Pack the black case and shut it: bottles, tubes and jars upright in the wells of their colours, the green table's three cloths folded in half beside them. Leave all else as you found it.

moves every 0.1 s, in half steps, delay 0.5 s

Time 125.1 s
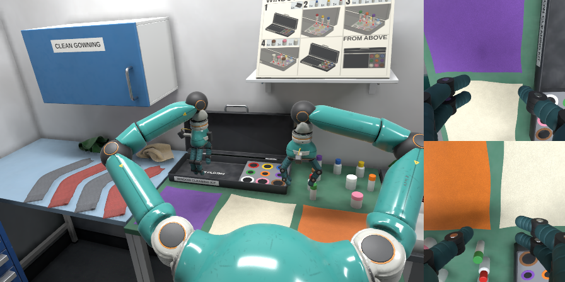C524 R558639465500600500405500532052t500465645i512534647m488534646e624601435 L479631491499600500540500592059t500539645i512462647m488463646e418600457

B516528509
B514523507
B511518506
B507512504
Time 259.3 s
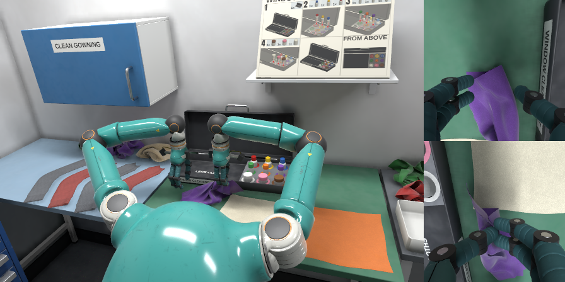C524 R499652492503600509466509406000t500496642i512507645m488506644e567607463 L458656505499600499548502588050t500534645i512467647m488467647e384607499

L485510479497528501500e491498492
L484508480497530503500
L484510480497530503500
L484514480499528502500
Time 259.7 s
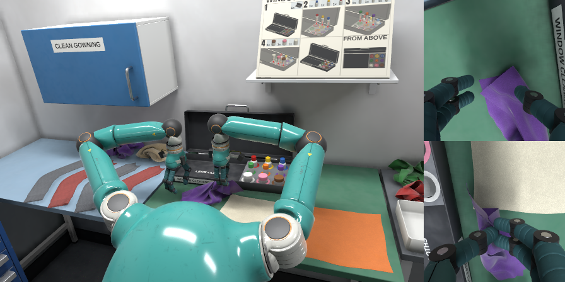C524 R499652492503600509466509406000t500496642i512507645m488506644e567607463 L455658501497600498565503576050t500534645i512467647m488467647e382608499

L487524484499524502500
L492530488497518501500
L494530493
L499526497500502500500
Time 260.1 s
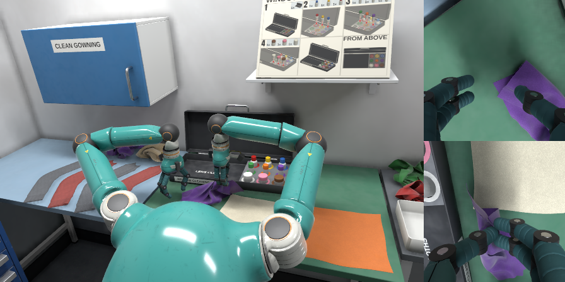C524 R499652492503600509466509406000t500496642i512507645m488506644e567607463 L451660496495600497582506557050t500534645i512467647m488467647e379609497

L500518500
L500510500
L500506500
hold
